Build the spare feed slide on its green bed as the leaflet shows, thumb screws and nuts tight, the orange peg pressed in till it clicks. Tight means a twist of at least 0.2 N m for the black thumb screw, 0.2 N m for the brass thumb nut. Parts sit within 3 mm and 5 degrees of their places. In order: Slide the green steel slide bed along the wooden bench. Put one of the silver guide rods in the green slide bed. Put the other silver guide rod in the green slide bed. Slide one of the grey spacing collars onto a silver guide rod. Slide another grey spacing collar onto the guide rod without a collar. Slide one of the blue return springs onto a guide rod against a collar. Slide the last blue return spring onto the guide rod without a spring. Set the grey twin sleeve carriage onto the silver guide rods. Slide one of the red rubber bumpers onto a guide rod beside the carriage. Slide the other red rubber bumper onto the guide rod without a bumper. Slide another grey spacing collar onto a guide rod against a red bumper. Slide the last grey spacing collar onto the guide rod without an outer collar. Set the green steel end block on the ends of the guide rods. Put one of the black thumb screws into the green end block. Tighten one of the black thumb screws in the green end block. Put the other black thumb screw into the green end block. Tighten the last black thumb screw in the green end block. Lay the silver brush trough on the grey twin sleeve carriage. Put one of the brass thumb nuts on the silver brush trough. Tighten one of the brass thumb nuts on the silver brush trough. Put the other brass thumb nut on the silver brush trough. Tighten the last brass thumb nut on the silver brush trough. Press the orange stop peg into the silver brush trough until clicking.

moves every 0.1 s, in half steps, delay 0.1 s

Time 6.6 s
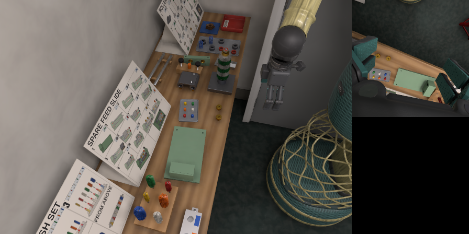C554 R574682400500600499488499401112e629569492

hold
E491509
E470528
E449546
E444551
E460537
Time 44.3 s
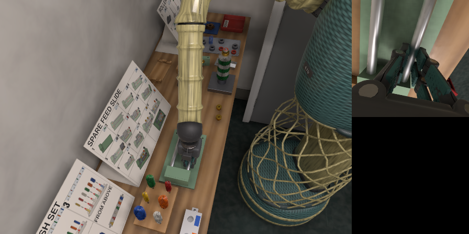C554 R503741367500600499597500476015e515593446

R500498500
hold
hold
hold
R500500500500500500514
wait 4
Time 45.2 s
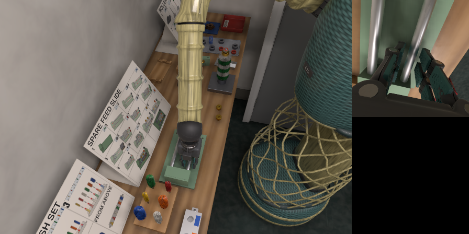C554 R503741367499600499597500476030e515593446

hold
R501484496
R502464498502500500523
R505440515504502497500
R513422538505506495500e510448555
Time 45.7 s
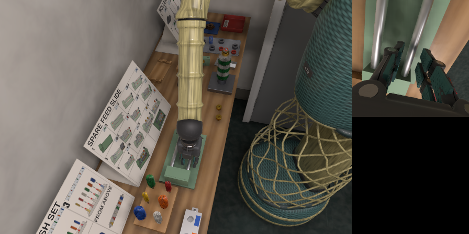C554 R503737367500600500597500476033e516590447

R521408559509508492500e515438570
R526404574510510490500e523432577
R529402578512510490500e527434580
R529400578512510490500e530438582
R529400578512512490500e534440581
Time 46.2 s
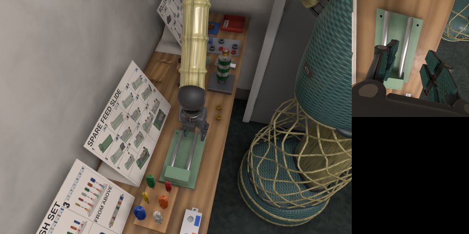C554 R510710385507599508595496468053e522573465

R527402580514512489500e537444578
R529402580514510489500e541448578
R529404578514510487500
R531416588514512487500
R535434599514512487500e544464579
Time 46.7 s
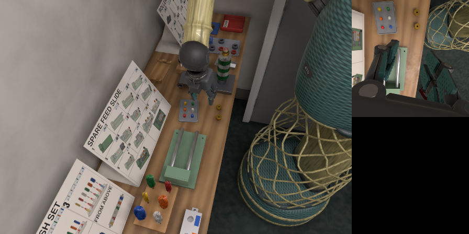C554 R518683407517597517590492457053e533557488

R539462611516512487500e535480579
R543488620518514486500e531490576
R543498622517516484500e530494574
R543500622517514484500e530496572
R545500622518514486500e532498571
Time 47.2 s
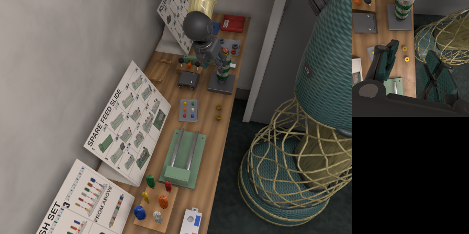C554 R528676435530592526583488446053e544551511

R545500622518514486500e536500573
R543498622518514486500e540502572
R543498622518514486500e544502571
R543500622518514486500e544504569
R545500622518512486500e545506567
